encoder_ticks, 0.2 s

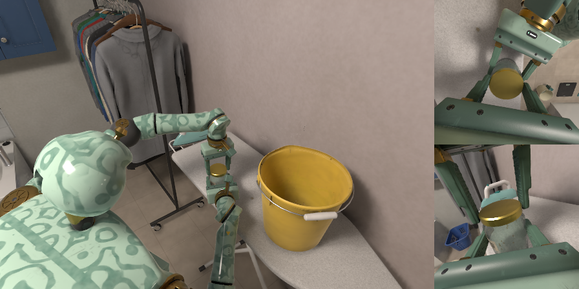R joints 31 -3 -21 103 -164 50 -37, 623 23 877, 75 64 -17, 65 -76 2, 70. L joints 116 2 -103 54 -106 105 -111, 621 21 929, 0 1 -100, -79 62 0, 67. Torso joints 210. Camera 1 -381 1576, 68 44 -59, 52 -85 -3
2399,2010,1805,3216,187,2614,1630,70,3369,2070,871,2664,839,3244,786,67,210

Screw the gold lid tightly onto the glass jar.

2418,2041,1799,3205,259,2620,1607,61,3371,2076,868,2678,836,3236,749,58,210
